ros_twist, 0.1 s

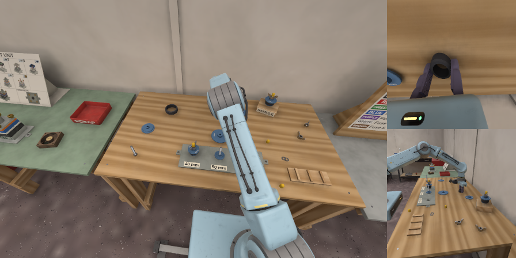R 700 148 17, -1 1 -100, -18 98 1, 35. Base. Camera 17 194 652, 65 8 -76, 12 -99 0

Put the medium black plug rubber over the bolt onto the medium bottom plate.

twist: {linear: {x: -0.112, y: -0.003, z: 0.085}, angular: {x: 0.00, y: 0.02, z: 0.03}}
gripper: {position: 0.041}
cmd_vel: {linear: {x: 0.000, y: 0.000}, angular: {z: 0.00}}
